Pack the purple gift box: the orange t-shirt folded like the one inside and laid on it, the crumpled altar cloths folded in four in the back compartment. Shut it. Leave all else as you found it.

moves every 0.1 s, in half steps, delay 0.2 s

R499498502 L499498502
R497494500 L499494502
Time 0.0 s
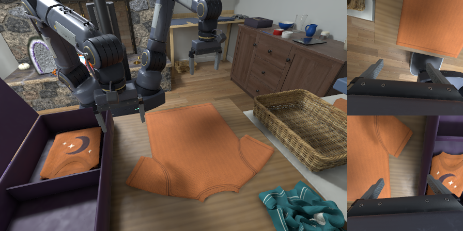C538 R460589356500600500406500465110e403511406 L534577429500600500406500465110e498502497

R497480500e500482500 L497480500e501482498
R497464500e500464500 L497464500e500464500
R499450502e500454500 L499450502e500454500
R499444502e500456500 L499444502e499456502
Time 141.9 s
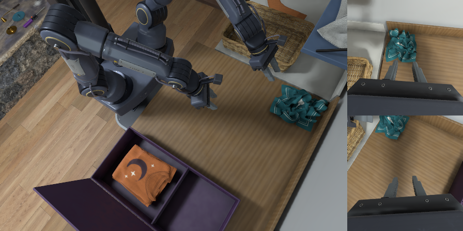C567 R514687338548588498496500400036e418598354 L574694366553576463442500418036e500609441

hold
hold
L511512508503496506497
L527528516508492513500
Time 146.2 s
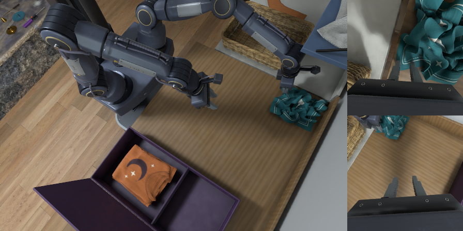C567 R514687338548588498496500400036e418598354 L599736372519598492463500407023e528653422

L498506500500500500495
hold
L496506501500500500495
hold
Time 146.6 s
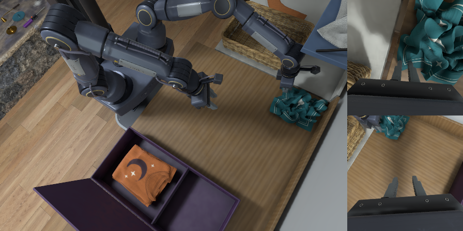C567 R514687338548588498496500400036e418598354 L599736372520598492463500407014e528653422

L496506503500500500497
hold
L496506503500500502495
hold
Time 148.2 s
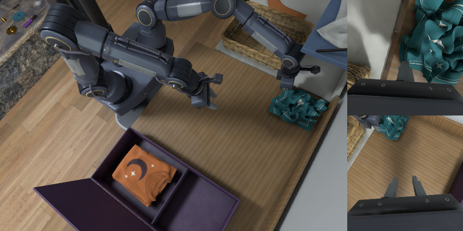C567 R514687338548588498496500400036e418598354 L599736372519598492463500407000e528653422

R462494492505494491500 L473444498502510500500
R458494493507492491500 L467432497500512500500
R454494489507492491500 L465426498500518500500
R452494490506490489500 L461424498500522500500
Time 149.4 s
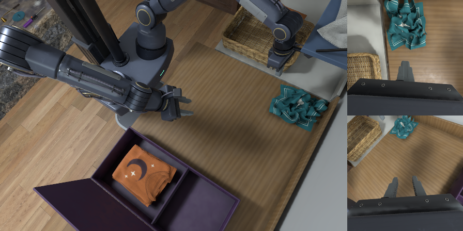C567 R490684333563576516514510401036e389598341 L579699372516598486430501428000e516625435

hold
hold
hold
hold
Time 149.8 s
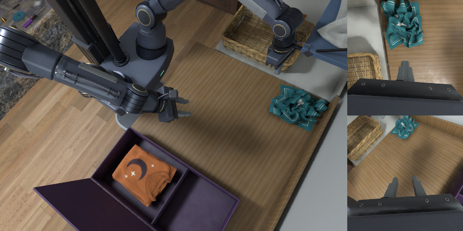C567 R490684333563576517514510401036e388598341 L578698372514598486429500430000e516624435

hold
L500498502
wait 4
B503500500
B506500500
R500498500502500500500 B508499499
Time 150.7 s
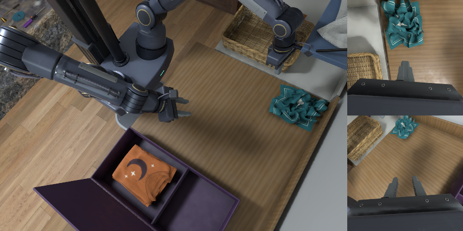C567 R490684333563576517514510401036e389598340 L578698372514598486429500430000e516624435

B509499499
B509499499
B508500500
B505500500
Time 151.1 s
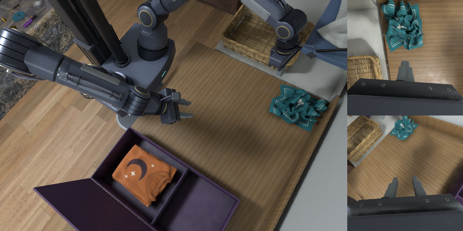C567 R492684330563576517514511402036e391598338 L581698369514598486429500430000e519624432

B503500500
L496498503
hold
hold
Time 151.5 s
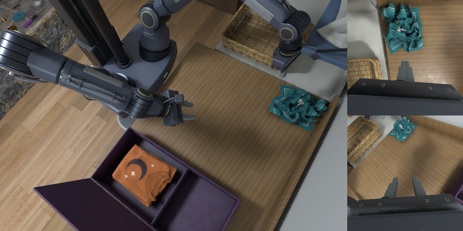C567 R494684329563576517514511402036e392598337 L582697368514598486429500430000e520624432

hold
hold
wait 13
L511516504503492504510
L526534508505482507522
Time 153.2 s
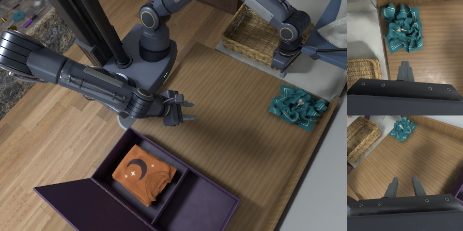C567 R494684329563576517514511402036e393598337 L582698368514598486429500430000e520624432

L536554508508474511500
L500500500500500500500
hold
hold
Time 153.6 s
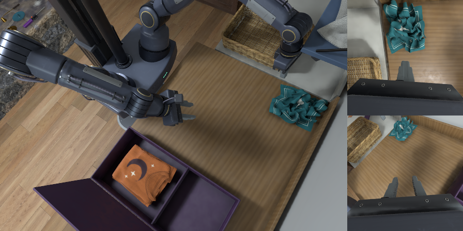C567 R494684329563576517514511402036e393598337 L584700369513598487431500427000e521627430

hold
hold
L489504506498498498500
L477508510495496497505
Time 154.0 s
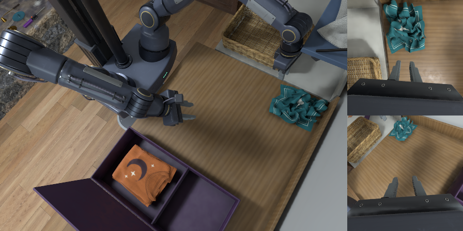C567 R494684329563576517514511402036e393598337 L584700369513598487431500427022e521627430

L472512515495494493500
L472516515494494491503
L478524514492494491500
L487530510491490491500
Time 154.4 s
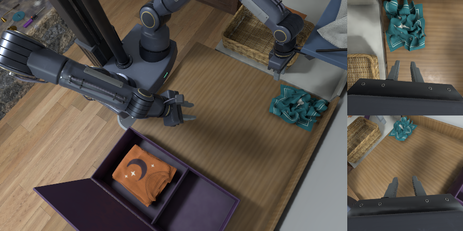C567 R494684329563576517514511402036e393598337 L579703371518597485434500425030e518621435

L501540508490484485500
L515548506489478482500
L529556505489476480500
L540560508487476480500
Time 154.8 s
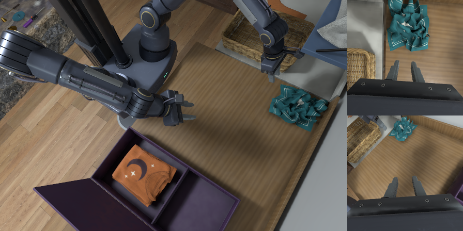C567 R494684329563576517514511402036e393598337 L579711373529594480443501418030e516619436

L543560505489478482500
L541552501492482487500
L538544496495486493500
L536538496497492496500
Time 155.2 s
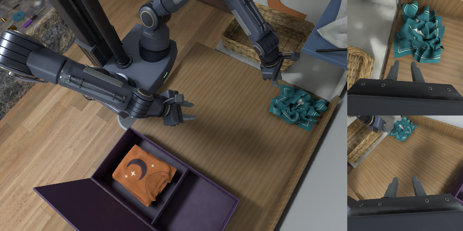C567 R494684329563576517514511402036e393598337 L588724373543588479456500410030e518623428

L534532495500494498500
L532528495
L527520492500496500500
L523514492
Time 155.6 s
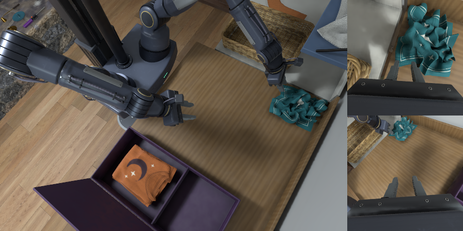C567 R494684329563576517514511402036e392598337 L596731372546587480461500408030e522631423

L513506494
L504502499
hold
hold
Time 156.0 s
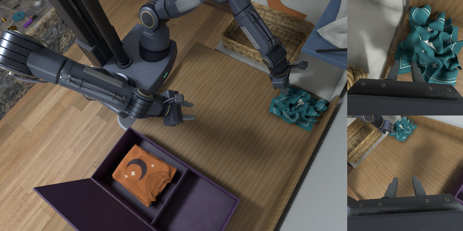C567 R494684329563576517514511402036e392598337 L599734371546587481462500407030e525634422

L496500503
L496502503502498500503
L495502505
L495504505500500498500
L497504505
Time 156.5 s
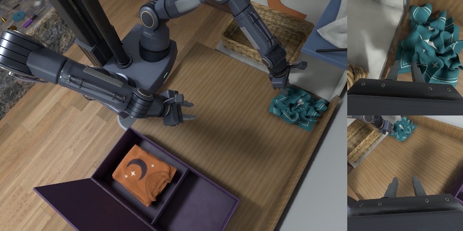C567 R494684329563576517514511402036e392598337 L598734371546587482463500407033e524634421

L496502503
hold
hold
hold
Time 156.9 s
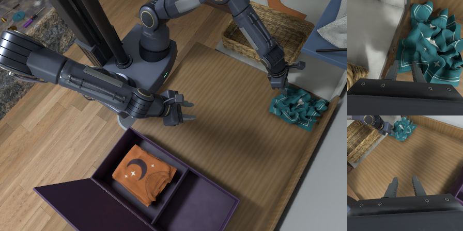C567 R494684329563576517514511402036e392598337 L598735372547586481462500407033e524634421

hold
L498500500
hold
L498502500
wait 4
L494502503500500502500
L487502504501500504500
L479502506503500506500
L475502506503500508500
L473502506503500508500
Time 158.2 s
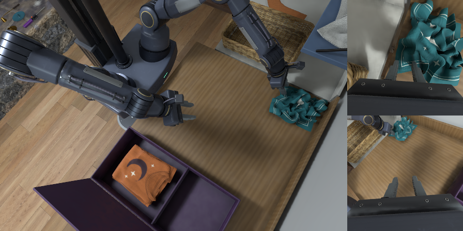C567 R494684329563576517514511402036e393598337 L597735372546587481463500407033e524633421

L471502509503500508500
L467502509504500510500
L467502509504500510500
L465502510504500510500
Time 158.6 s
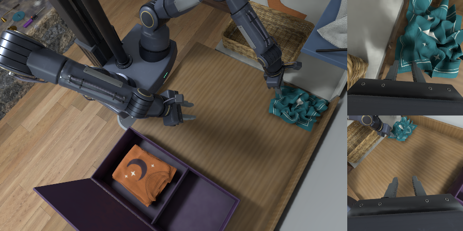C567 R494684329563576517514511402036e393598337 L591735373541590483462500407033e523631423

L461502508504500510500
L459502509506500509500
L461502510506500511500
L459502511504498512500
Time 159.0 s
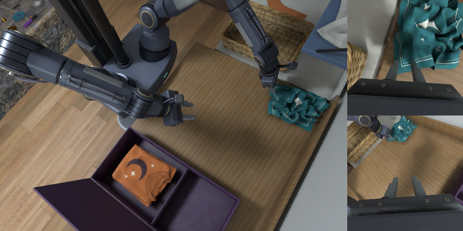C567 R494684329563576517514511402036e393598337 L584736375535592486462500407033e521628424

L459502511504498512500
L457502511504500512500
L457502511504500512500
L457502511506500511500
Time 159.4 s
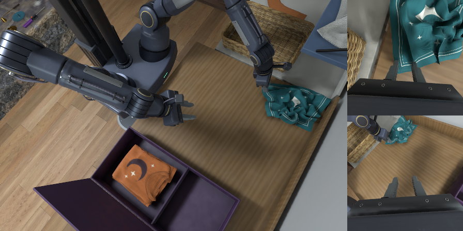C567 R494684329563576517514511402036e393598337 L576736376528595489463500407033e520626425

L457502509506500511500
L455502509504500512500
L457502511504500512500
L457502511504500512500
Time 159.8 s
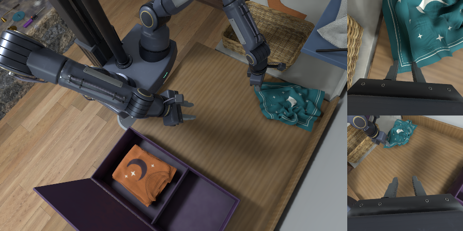C567 R494684329563576517514511402036e393598337 L568736378521597492463500407033e518624426

L457502511504500512500
L459500511506500509500
L461500510506500509500
L463502510504500510500
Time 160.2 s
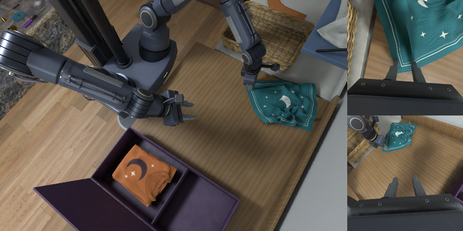C567 R494684329563576517514511402036e393598337 L560736380514599494463500407033e517622427

L465502508504500510500
L465502508504500510500
L465500508503500508500
L471500509503500508500
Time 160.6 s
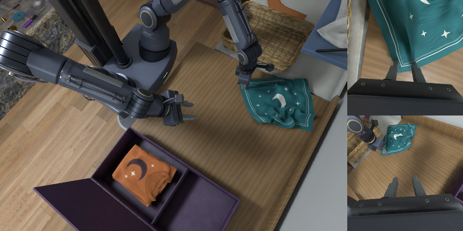C567 R494684329563576517514511402036e393598337 L553736382507600498463500407033e516621428

L473502506503500508500
L475500506503500506500
L477500506503500506500
L483500505
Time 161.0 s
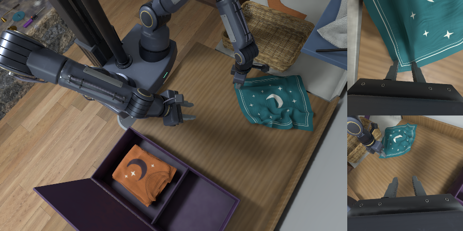C567 R494684329563576517514511402036e393598337 L547736383502600500463500407033e515620428

L490500504500500502500
hold
hold
hold
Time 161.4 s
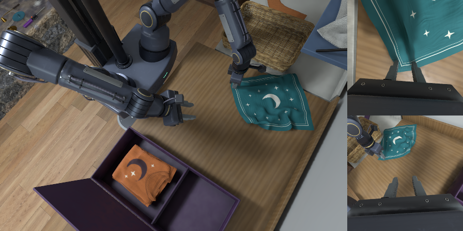C567 R494684329563576517514511402036e393598337 L544736384500600500463500407033e515620428

L500502500
L500504500
hold
L498504502500500500495
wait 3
L500504502500500500495
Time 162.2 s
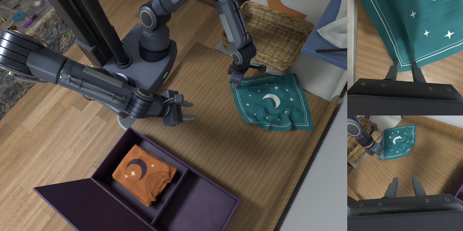C567 R494684329563576517514511402036e393598337 L544736384500600500463500407028e515620429

hold
L498502502500500500495
L498504500
L498504500500500500495
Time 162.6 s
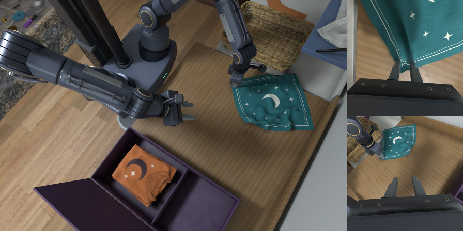C567 R494684329563576517514511402036e393598337 L544736384500600500463500407019e515620429

hold
L498504502500500500496
hold
L498504502500500500497
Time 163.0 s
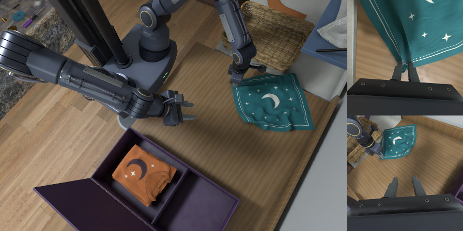C567 R494684329563576517514511402036e393598337 L544736384500600500463500407010e515620429

hold
L498504502500500500497
hold
hold
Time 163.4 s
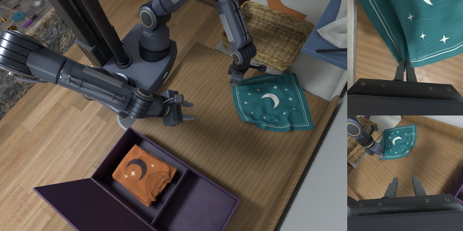C567 R494684329563576517514511402036e393598337 L544736384500600500463500407002e515620429

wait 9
R496500503 L498490500
R494500503500498498500 L496476499
R492500503499496496500 L495462497
R492500503499496496500 L495454495
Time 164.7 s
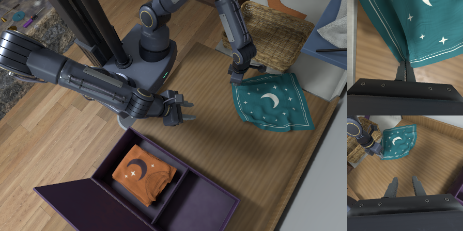C567 R494684329563576517514511402036e392598337 L544735384500600500463500407002e514619429

R493500505499496496500 L495450495
R493502505499496496500 L495448495
R491502506499496496500 L493444495
R491502506499494496500 L493440493
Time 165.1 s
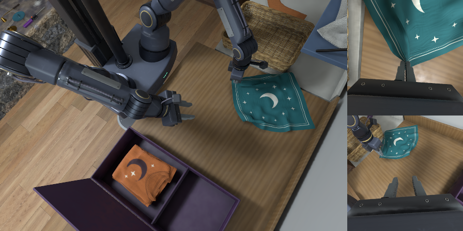C567 R493684330565574519517510402036e391598337 L543726383500600500463500407002e510615432

R490502504499494494500 L493440493
R491502506499494494500 L495436493
R489502506499494496500 L492434491
R489502506499494496500 L492432491
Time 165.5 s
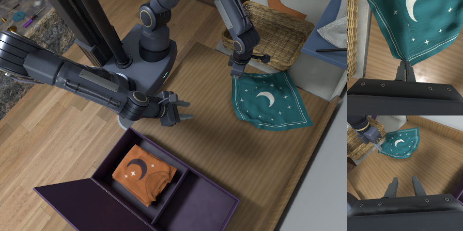C567 R491685331566572521521509403036e390599337 L542714381500600500463500407002e505610436

R489502506499494494500 L492430491500500498500
R489502506501494494500 L491428491499502496500
R489502506501494494500 L491428491499500496500
R491502506499494494500 L490426489499500496500
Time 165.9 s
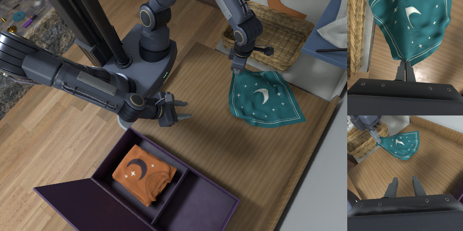C567 R489686332568569524526508404036e389599337 L541699379501600500463500407002e500607439

R489502506499494494500 L490428489499500494500
R489502508499494494500 L490428489497500494500
R489502508499494494500 L490426489497500494500
R489502506499494494500 L492426489
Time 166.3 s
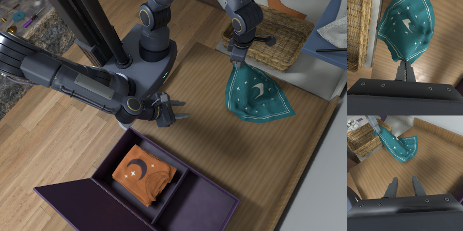C567 R487687333570567527530507405036e388599337 L539684377504600499462501407002e495604441

R489504506499494496500 L492428489499500496500
R489504506499494496500 L490428487497500494500
R489502506499494494500 L488430490
R489502506499494494500 L490432489499500496500
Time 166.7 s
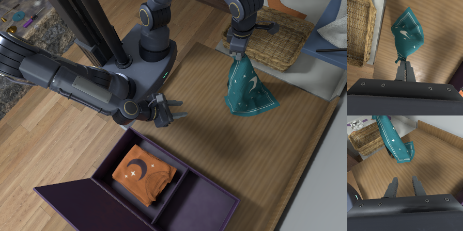C567 R485687334571564529535505406036e387599337 L537669374507600498462501407002e492602443

R491502506499494494500 L490434489499500496500
R491502506499494496500 L492438489497500494500
R491502506499494496500 L491438491
R491502506499496496500 L491440491499500496500
